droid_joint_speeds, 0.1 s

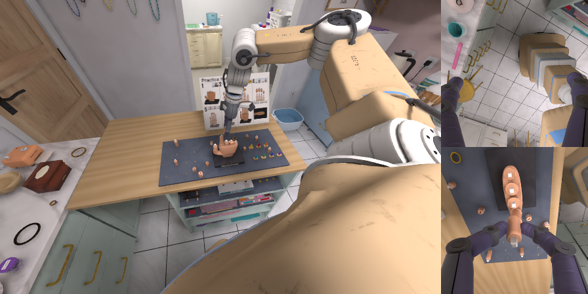R joints 115 52 -119 97 -71 14 -6, 417 -372 200, 9 11 -99, -77 64 0, 11, tips 0 -15 145, 0 13 146. L joints 158 36 -124 112 -84 52 -118, 305 298 416, 0 0 -100, 0 -100 0, 126, tips 0 75 146, 0 -74 147. Torso joints 599. Base. Head -40 48. Camera 76 -52 617, 51 -43 -74, -65 -76 0

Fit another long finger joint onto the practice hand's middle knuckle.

[-0.22, 0.07, -0.05, -0.03, 0.18, -0.15, -0.09, 1.00, 0.000, 0.000, 0.000, 0.000, 0.000, 0.000, 0.00, 0.00, 0.00, 0.00, 0.00, 0.00, 0.01, 0.00, 0.000, 0.000, 0.000, 0.000, 0.000, 0.000, 0.000, 0.000, 0.000, 0.00, 0.00, 0.00]
